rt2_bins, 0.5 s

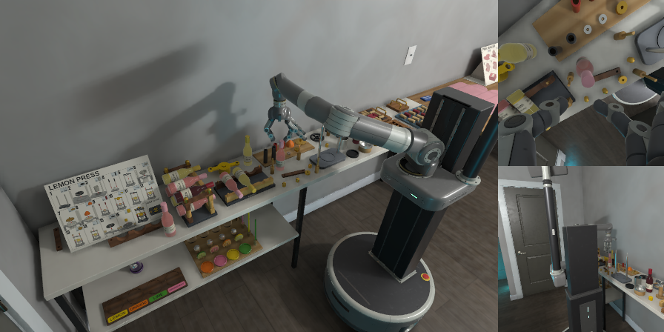R 389 -532 1024, 1 8 -100, -82 57 4, 40, tips 0 -33 176, 30 122 160, 0 30 178, -30 124 158. Base. Camera 1191 566 1906, -39 -68 -62, -86 50 -1

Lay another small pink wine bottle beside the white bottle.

0 106 117 123 137 120 113 189 128 128 128 128 128 128 128 128 128 128 129 128 128 128 128
